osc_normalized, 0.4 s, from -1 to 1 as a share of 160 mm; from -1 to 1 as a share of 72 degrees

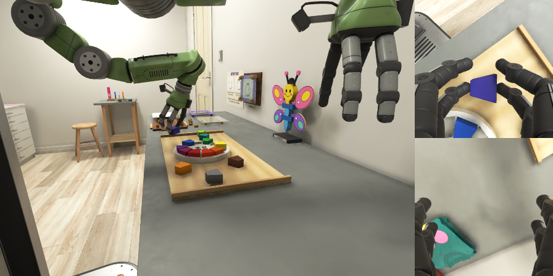R 524 -408 218, 0 0 -100, 66 75 0, 126, tips 18 -74 147, 18 74 147, -18 74 147, -18 -74 147. L 401 196 87, -27 35 -90, 74 67 4, 27, tips 18 22 146, 18 -22 147, -18 -25 148, -18 24 148. Base. Camera 195 -613 258, 40 88 -27, 91 -42 -2

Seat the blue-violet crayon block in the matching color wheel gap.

[0.000, 0.000, 0.000, 0.000, 0.000, 0.000, -1.00, 0.000, 0.000, 0.000, 0.000, 0.000, 0.000, 0.000, 0.000, 0.000, 0.000, 0.000, 0.000, -0.025, -0.270, 0.009, 0.025, -0.017, 0.463, 0.56, 0.000, 0.000, 0.000, 0.000, 0.000, 0.000, 0.000, 0.014, -0.005, 0.000, -0.016, -0.005, 0.000, 0.000, 0.000]
